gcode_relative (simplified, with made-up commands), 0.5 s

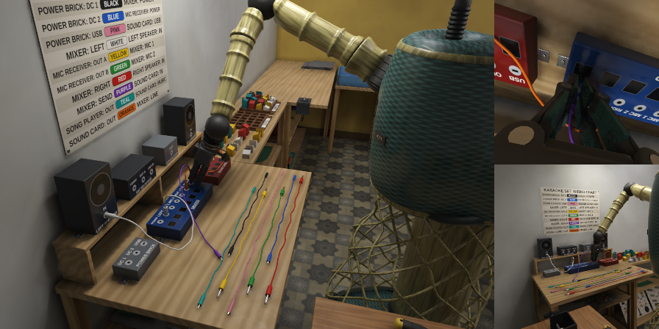R 734 -302 80, 35 -17 -92, 41 91 -1, 9. Base. Camera 741 909 762, -14 -87 -46, -99 15 2

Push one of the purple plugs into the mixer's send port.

G91 G1 X0.0 Y0.2 Z-7.9 A-0.1 B0.1 C0.0 S4.7
